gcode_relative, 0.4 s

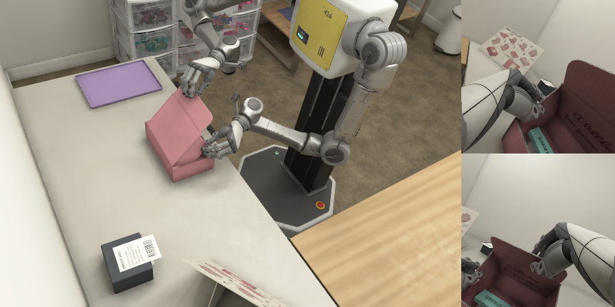R 561 -40 227, 61 40 -68, 71 9 69, 12, tips 16 36 134, 25 64 135, 6 63 135, -11 62 132. L 582 103 115, 93 -17 -33, -23 -96 -16, 0, tips 17 -42 134, 25 -58 135, 7 -55 135, -11 -49 130. Base. Camera 1047 842 1095, -41 -52 -75, -86 50 11

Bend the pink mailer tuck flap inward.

T1 G91 G1 X0.0 Y0.0 Z0.0 A0.0 B0.0 C0.0 S0.1
T1 M100 (thumb) 1.4 3.2 0.0
T1 M100 (index) 0.1 -5.6 0.1
T1 M100 (middle) 0.0 -5.9 0.1
T1 M100 (ring) -0.1 -3.9 0.1
T2 G91 G1 X0.0 Y0.0 Z0.0 A0.0 B0.0 C0.0 S0.5
